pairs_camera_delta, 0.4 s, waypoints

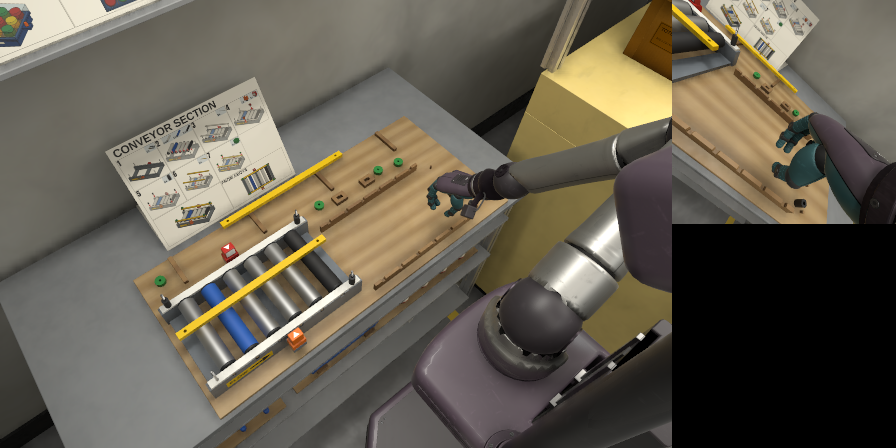R 262 -39 1221, -4 53 85, -73 -60 34, 21, tips 15 29 124, 24 65 125, 6 65 125, -10 40 66, -21 40 59. Base. Camera 1130, -1 -56 -83

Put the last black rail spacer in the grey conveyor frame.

position x=+88 y=-35 z=+72 rotation rx=+0.6 ry=+9.6 rz=+13.6 grip=+1 thumb thumb_x=+0 thumb_y=-1 thumb_z=+0 index index_x=+0 index_y=+0 index_z=+0 middle middle_x=+0 middle_y=+0 middle_z=+0 ring ring_x=+0 ring_y=+1 ring_z=-1 little little_x=+0 little_y=+0 little_z=-1 | base forward=+0 left=+0 turn_left=+0.0
